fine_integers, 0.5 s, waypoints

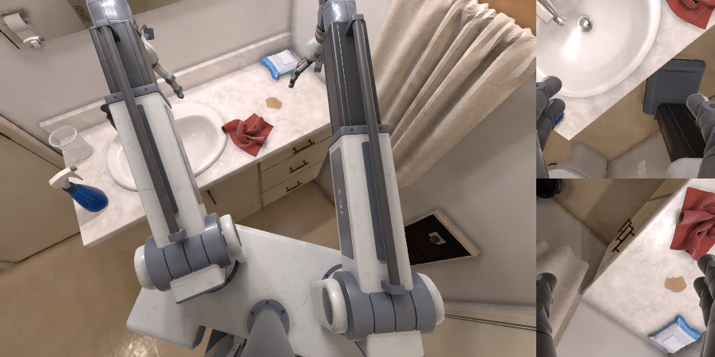R 612 16 1159, 0 0 -100, 0 100 0, 126, tips 0 -75 146, 12 74 147, -12 74 147. L 442 451 1194, 0 0 -100, 0 -100 0, 117, tips 0 68 146, 12 -66 147, -12 -66 147. Camera 21 17 1664, 43 11 -90, 25 -97 0
61153,1561,115927,-2,31410,-39,12610,0,-7487,14559,1152,7361,14675,-1151,7361,14675,44219,45079,119431,31415,3,-39,11687,0,6769,14592,1152,-6628,14704,-1151,-6628,14704

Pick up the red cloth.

61166,1554,115930,-5,31402,-24,12610,0,-7487,14560,1152,7360,14675,-1151,7360,14675,49627,39781,111322,31426,563,-4,8518,0,5358,14599,1152,-4585,14693,-1151,-4585,14693
